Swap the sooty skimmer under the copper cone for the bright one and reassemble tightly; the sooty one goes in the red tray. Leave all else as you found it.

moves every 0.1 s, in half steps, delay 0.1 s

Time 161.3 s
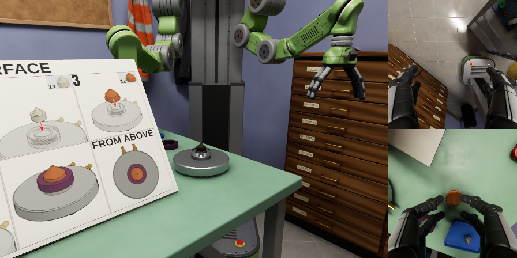C515 R455551434500600499405500531030t518477646i518523646m482523646r482477646e467500510 L613529467500600499400500510126t518574647i518426647m482426647r482574647e578495530

R597472508t500501500i500500501m500500501r500500501
R608482495
R607486480i500501500m500501500r500499500
R599486461
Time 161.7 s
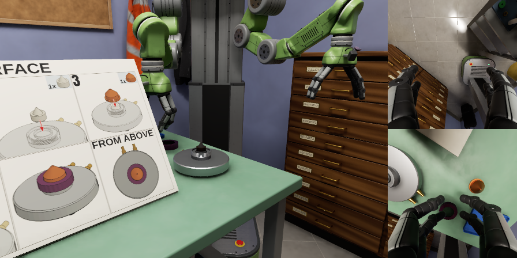C515 R475545434500600499405500531029t518478646i518522647m482522647r482478647e473498511 L613529467500600499400500510126t518574647i518426647m482426647r482574647e578495530

R593486449
R584484437t500499500
R576486435
R566486440
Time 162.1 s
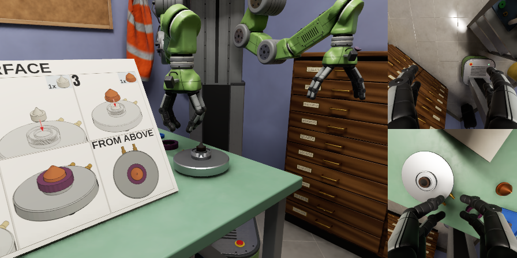C515 R494542422500600501405499531029t518478646i518523646m482523646r482477646e481493499 L613529467500600499401500510126t518574647i518426647m482426647r482574647e578495530

R553488454
R535490468
R521494480
hold
